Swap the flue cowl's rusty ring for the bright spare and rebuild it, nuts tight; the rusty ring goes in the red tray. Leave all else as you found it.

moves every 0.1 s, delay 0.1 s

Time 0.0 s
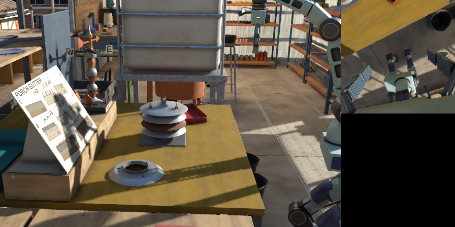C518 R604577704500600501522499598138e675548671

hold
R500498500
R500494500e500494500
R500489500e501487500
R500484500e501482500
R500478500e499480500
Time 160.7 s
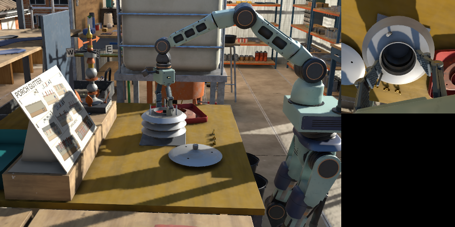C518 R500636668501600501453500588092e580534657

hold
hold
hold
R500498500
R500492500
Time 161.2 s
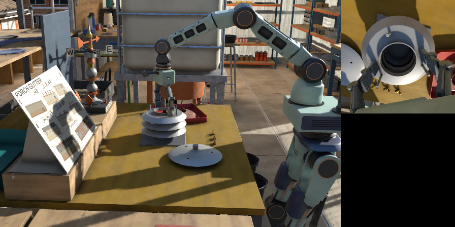C518 R500637668501600501453500588110e580535657

R500484500
R500475500
R501469498500500500490e508490496
R506472490
R512480479500500500478
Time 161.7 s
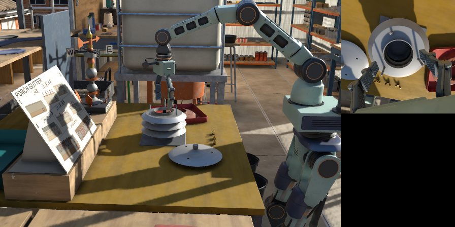C518 R500625667500600501453500588105e583531656

R518489467500502500500
R522495459500503500479
R525502455500504499500
R526507455500504499478
R524512456500504500500
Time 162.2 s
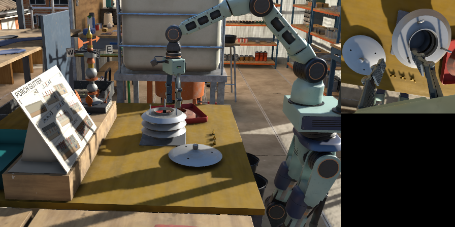C518 R511622647500600501458500591071e592522648

R524515457500505500479
R524517457500505500500
R523520459500504500491
R522523460500504500500
R521526462500504499500
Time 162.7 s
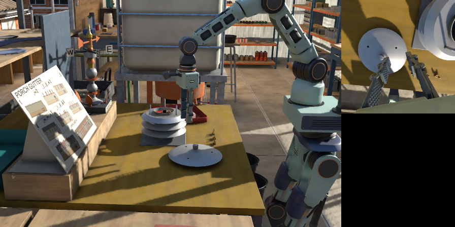C518 R524631624499600501465499594045e600518638

R519530466499503499500
R516532472499502500500
R509527484e497509485
R503519494e496508490
R500510499e496504497
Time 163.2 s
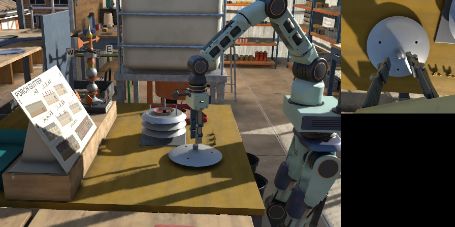C518 R532647610500600501469499595045e599522628

Re498501501
hold
hold
R499505501500500500496
R499511501
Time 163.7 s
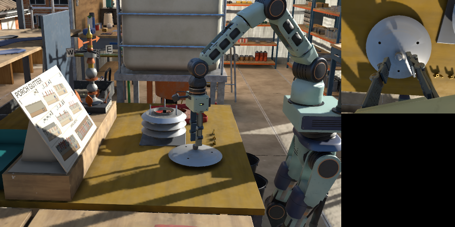C518 R532648610500600500469500595045e599523628

R499514501
R500512501
R500509500
R500505500
R500502500
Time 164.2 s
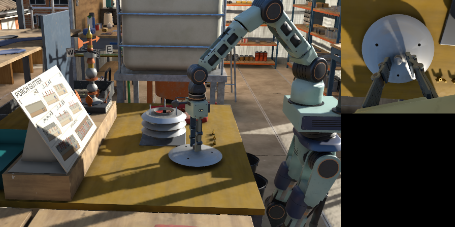C518 R532654611500600500469500595041e596526627

hold
hold
R500500500500501500469
hold
hold
hold
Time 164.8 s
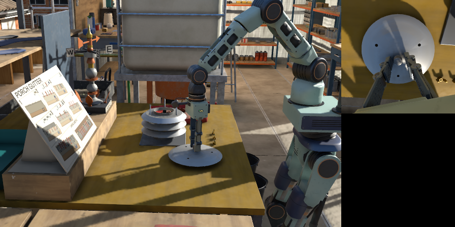C518 R532655611500600500470500595028e596526627

hold
hold
hold
hold
R500493500
R500484500
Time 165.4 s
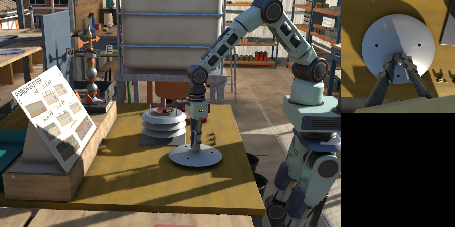C518 R532655611500600500470500595021e596526627

R499468501
R498455503500502500500
R496448506500505500500
R494448509500507500500
R492451513500509500500
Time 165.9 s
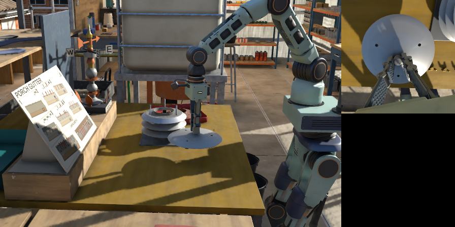C518 R531634613500600500475500597021e602519630

R490452518500511501500
R487454523500511501500
R486457526500511500500
R483462530500511500500
R481466534501511500500
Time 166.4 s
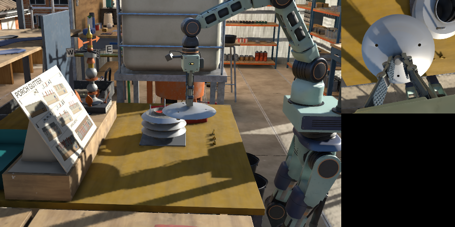C518 R524610624500600500495500600021e607513637

R479473538500511500500
R477480540500511501500
R476488543500511501500
R476494543500511500500
R476501545501510500500
